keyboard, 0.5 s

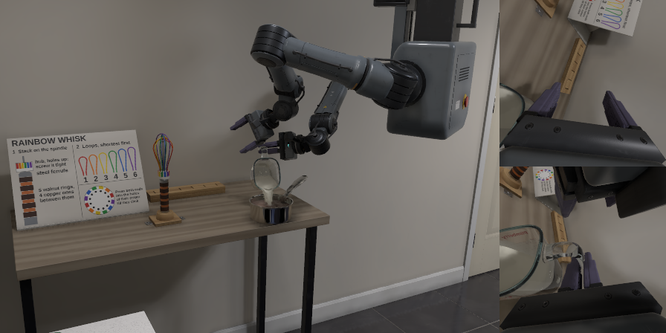R 53 410 1747, -91 21 35, -7 -92 38, 11. L -29 364 1694, -72 57 39, -40 -80 45, 80. Base. Camera 617, 0 26 96, 100 -2 0

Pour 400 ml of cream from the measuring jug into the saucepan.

R> d3 r8 s11 i5 j1 x10
